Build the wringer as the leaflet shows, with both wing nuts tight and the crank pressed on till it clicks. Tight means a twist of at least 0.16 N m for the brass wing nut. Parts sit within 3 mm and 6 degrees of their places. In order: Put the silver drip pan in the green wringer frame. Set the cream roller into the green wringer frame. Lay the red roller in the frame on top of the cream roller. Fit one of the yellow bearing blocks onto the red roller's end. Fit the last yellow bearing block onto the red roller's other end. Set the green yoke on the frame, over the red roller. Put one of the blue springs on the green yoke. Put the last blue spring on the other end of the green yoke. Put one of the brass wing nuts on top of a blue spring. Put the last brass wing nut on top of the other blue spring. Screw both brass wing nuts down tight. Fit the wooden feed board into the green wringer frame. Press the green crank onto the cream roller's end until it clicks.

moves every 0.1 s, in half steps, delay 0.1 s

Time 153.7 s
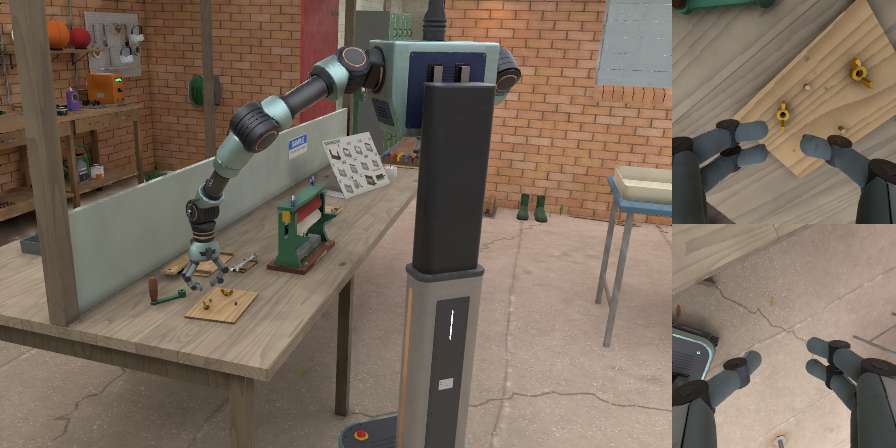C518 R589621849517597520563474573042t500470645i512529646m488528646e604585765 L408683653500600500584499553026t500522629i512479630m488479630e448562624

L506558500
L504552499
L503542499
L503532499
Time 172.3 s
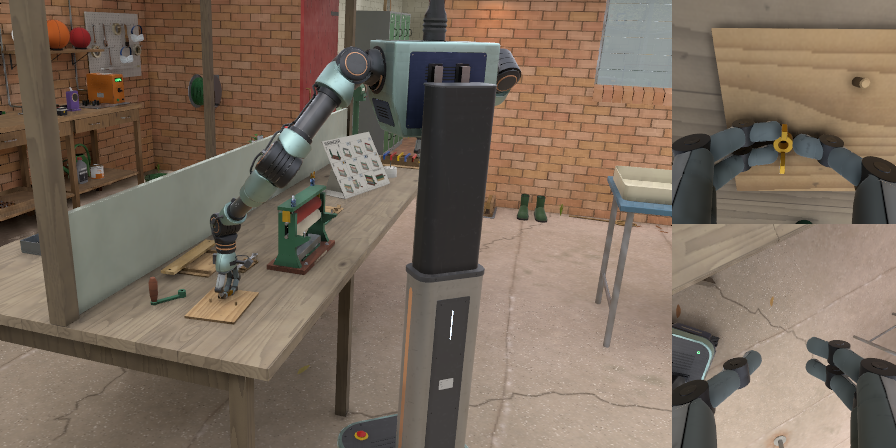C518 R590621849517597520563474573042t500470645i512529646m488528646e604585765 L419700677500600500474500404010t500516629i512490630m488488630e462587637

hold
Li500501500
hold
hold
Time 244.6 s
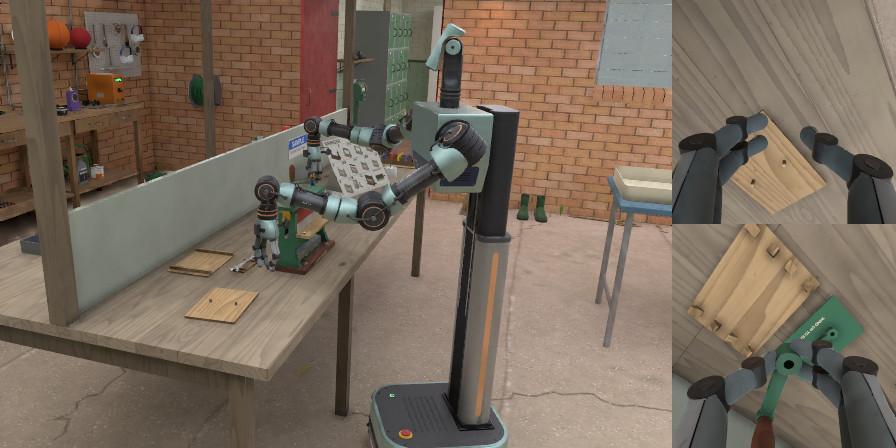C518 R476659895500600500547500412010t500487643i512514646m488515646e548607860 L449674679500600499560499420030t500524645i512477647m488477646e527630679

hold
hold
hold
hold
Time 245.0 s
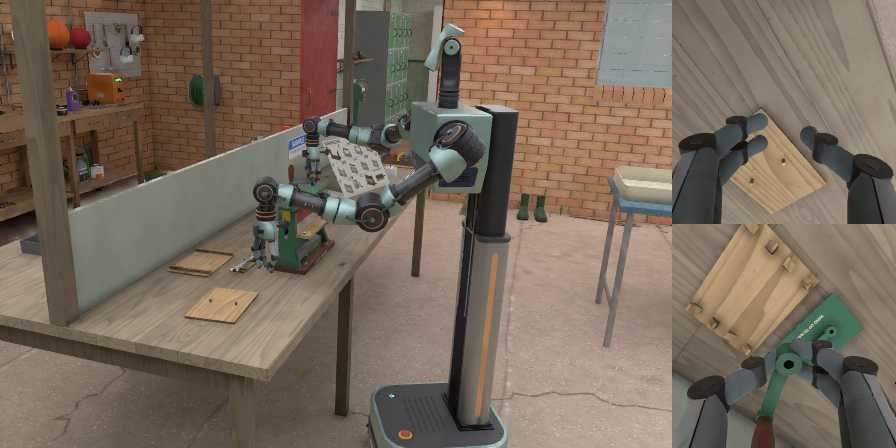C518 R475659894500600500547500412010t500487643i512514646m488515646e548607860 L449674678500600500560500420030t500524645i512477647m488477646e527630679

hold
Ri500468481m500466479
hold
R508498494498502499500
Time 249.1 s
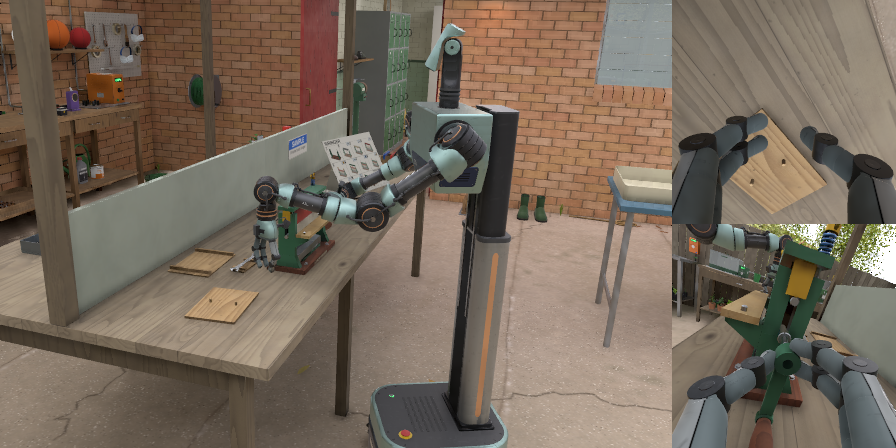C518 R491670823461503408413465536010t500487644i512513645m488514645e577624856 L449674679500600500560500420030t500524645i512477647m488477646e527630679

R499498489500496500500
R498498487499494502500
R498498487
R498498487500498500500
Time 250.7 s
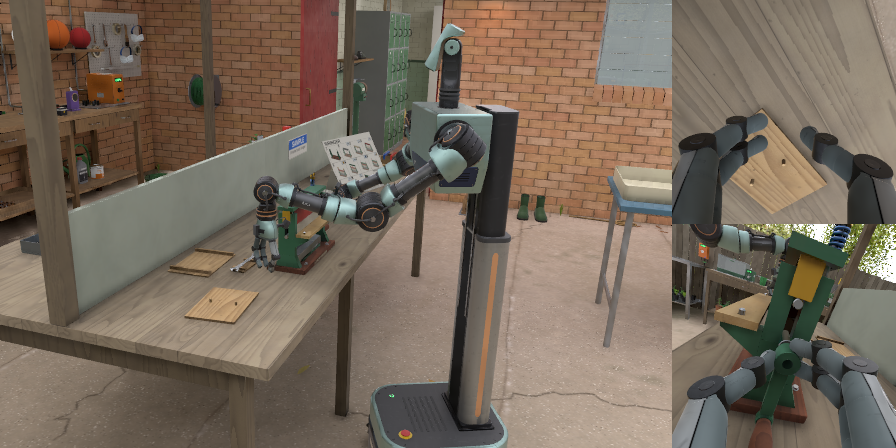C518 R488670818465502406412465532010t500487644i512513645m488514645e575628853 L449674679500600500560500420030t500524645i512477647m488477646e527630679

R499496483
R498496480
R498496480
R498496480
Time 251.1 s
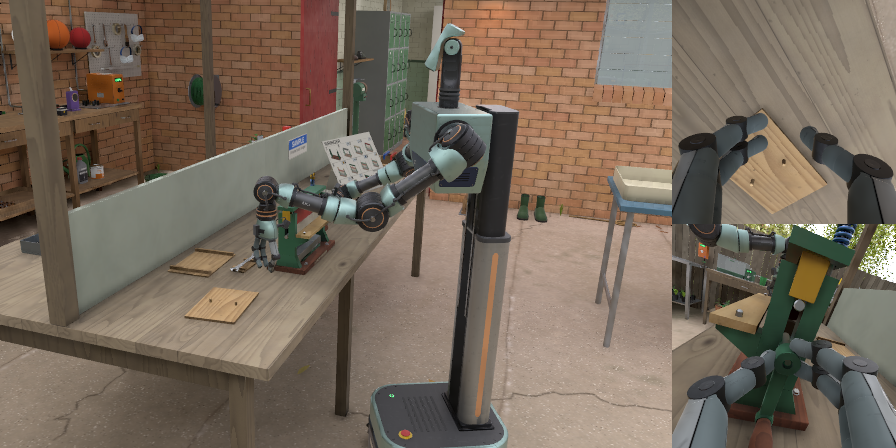C518 R487670815465502406412465532010t500487644i512513645m488514645e576629853 L449674679500600500560500420030t500524645i512477647m488477646e527630679

R498496479
R496496474
R495496469
R493496469t500537474i500470484m500469484
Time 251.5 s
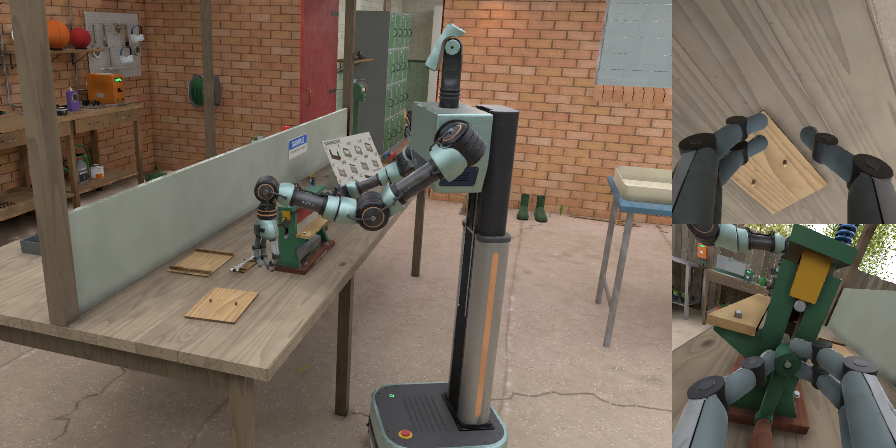C518 R487670814465502406412465532010t500487644i512513645m488514645e576630852 L449674679500600499560499420030t500524645i512477647m488477646e527630679

R494496467
R494496467
R494496467
hold
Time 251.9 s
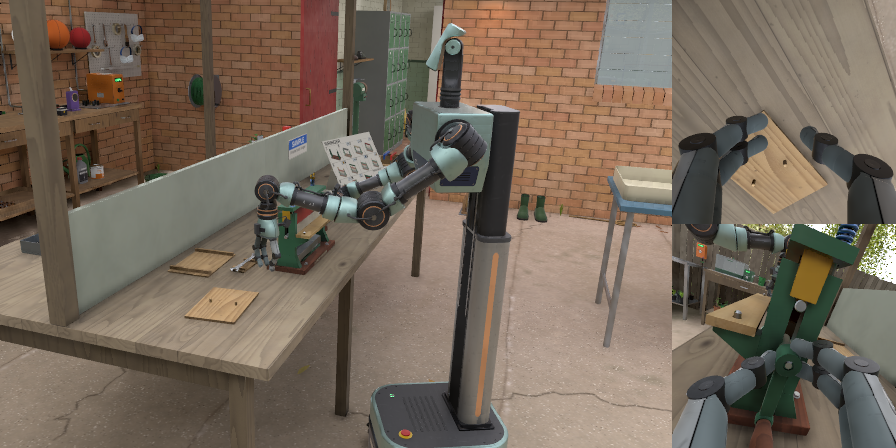C518 R487670813464502407412465533010t500487643i512514645m488514645e576630852 L449673680500600499560499420030t500524645i512477647m488477646e527630679

hold
hold
R494494471
R494494473
R496494480
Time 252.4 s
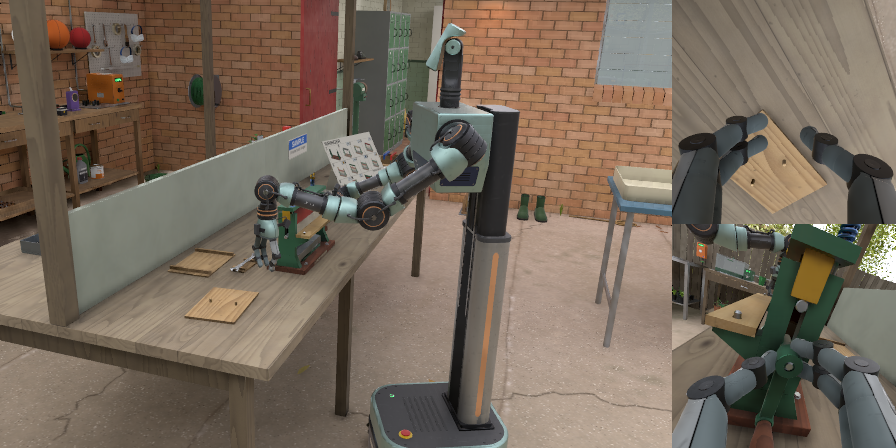C518 R487670813464502407412465533009t500488643i512514645m488515645e576630852 L449674679500600499560499420030t500524645i512477647m488477646e527630679

R498494485
R500494492
R501494498
R503496499
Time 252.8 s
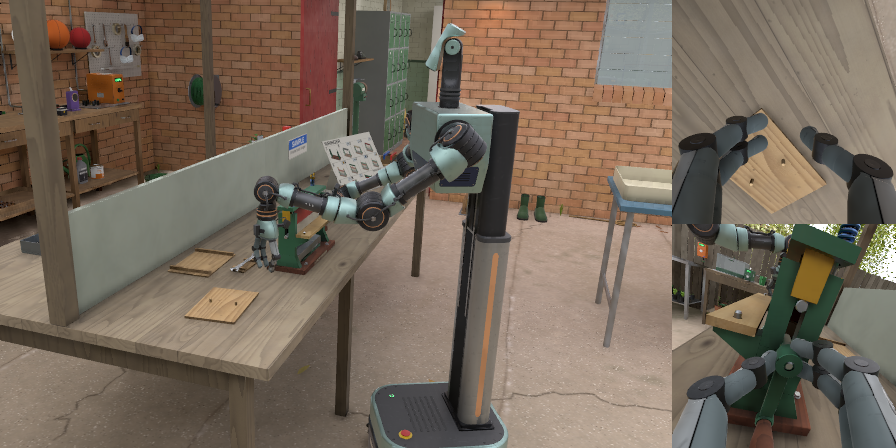C518 R487670813465502406412465532009t500488643i512514645m488515645e576630852 L449674678500600500560500420030t500524645i512477647m488477646e527630679

R502496501
hold
R502496501
hold
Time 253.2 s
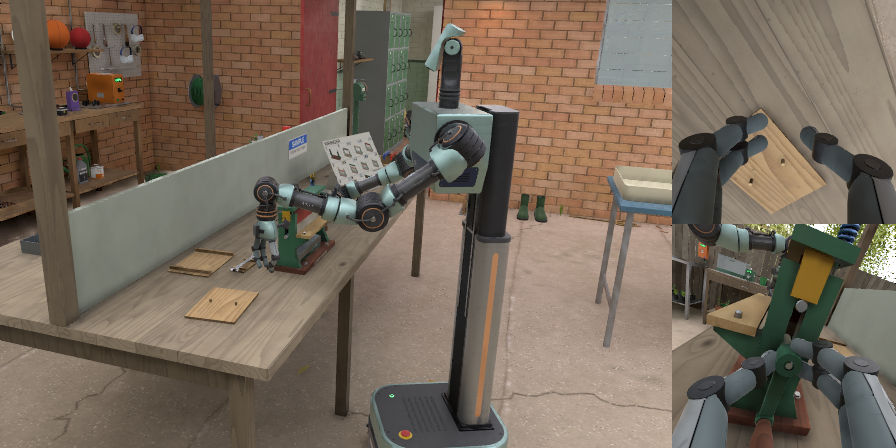C518 R487670813465502406412465532010t500488643i512514645m488515646e575630852 L449674678500600500560500420030t500524645i512477647m488477646e527630679

hold
R502496501t500529482i500476488m500475488
R503496499t500511495i500491497m500491497
R503496499t500499500i500501500m500501500
R501496496t500498500i500502500m500502500
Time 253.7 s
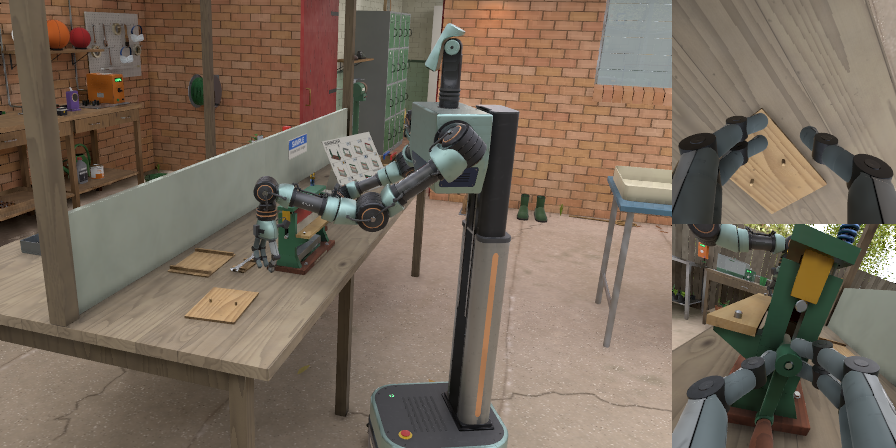C518 R487670813465502406412465532010t500487643i512514645m488515646e576630852 L449674678500600500560500420030t500524645i512477647m488477646e527630679

Rt500498500i500503500m500503500
Rt500497500i500504500m500503500
Rt500491501i500509501m500508500
Rt500490501m500509500
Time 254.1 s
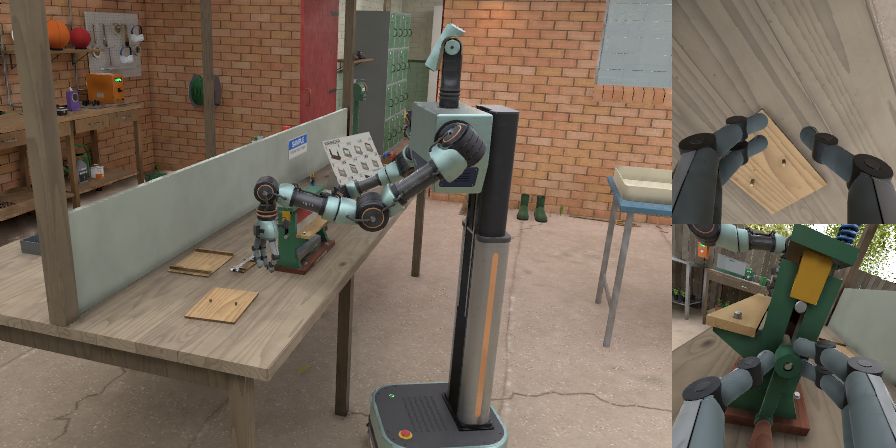C518 R487670813465502406412465532017t500484644i512517645m488518646e576630852 L449674679500600500560500420030t500524645i512477647m488477646e527630679

R505498504m500506500
R509498511t500496501
R514498529
R517494545i500501500
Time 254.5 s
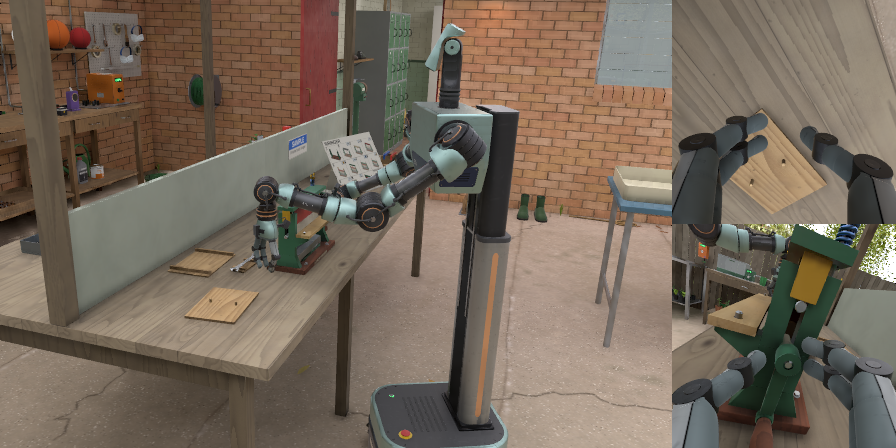C518 R487670814465502406412465532034t500474645i512525646m488526646e576629853 L449674678500600500560500420030t500524645i512477647m488477646e527630679

R512484556
R499470556
R470450543
R448438526
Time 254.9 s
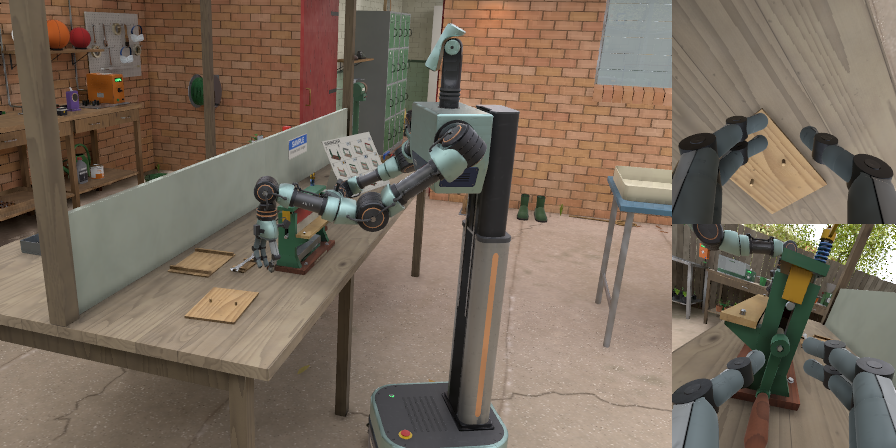C518 R489667826465502406412465532036t500473645i512526646m488526646e574625856 L449674679500600500560500420030t500524645i512477647m488477646e527630679

R450442514
R460454506
R480474502
R496490501
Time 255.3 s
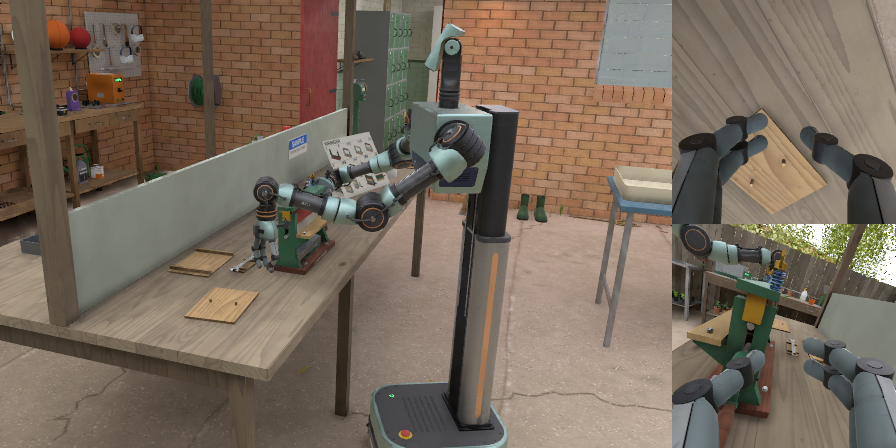C518 R479656830465502406412465532036t500473645i512526646m488526646e567622857 L449674678500600500560500420030t500524645i512477647m488477646e527630679

hold
R503498497
hold
hold
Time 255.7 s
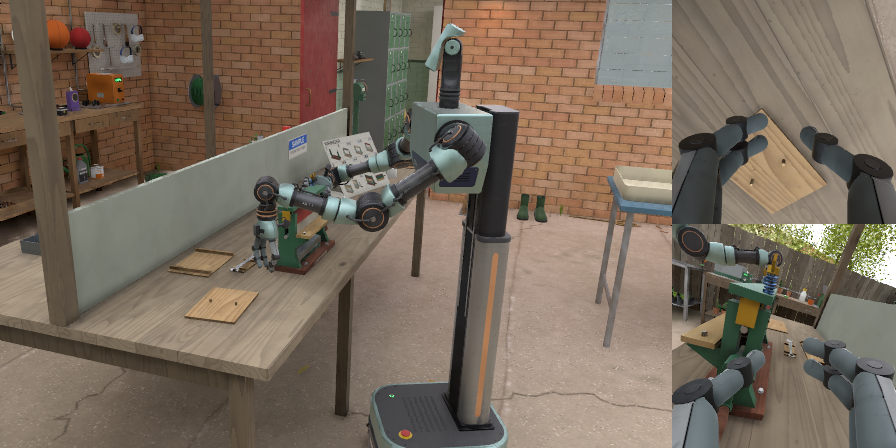C518 R478655831465502406412465532036t500473645i512526646m488526646e566622857 L449674679500600500560500420030t500524645i512477647m488477646e527630679

hold
hold
hold
hold
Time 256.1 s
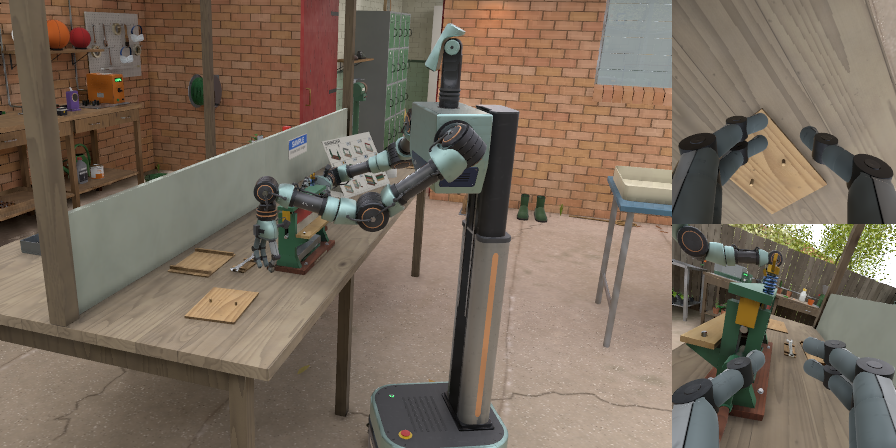C518 R478655831465502406412465532036t500473645i512526646m488526646e566622857 L449674679500600500560500420030t500524645i512477647m488477646e527630679

hold
hold
hold
hold
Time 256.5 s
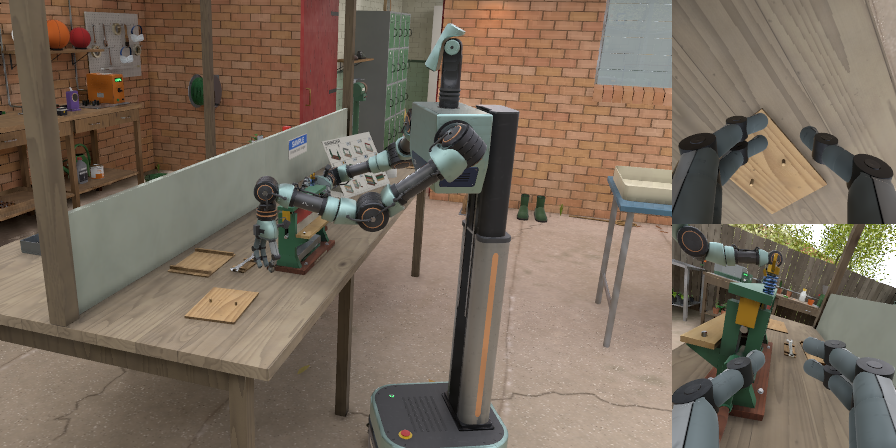C518 R478655831465502406412465532036t500473645i512526646m488526646e566622857 L449674679500600500560500420030t500524645i512477647m488477646e527630679

done
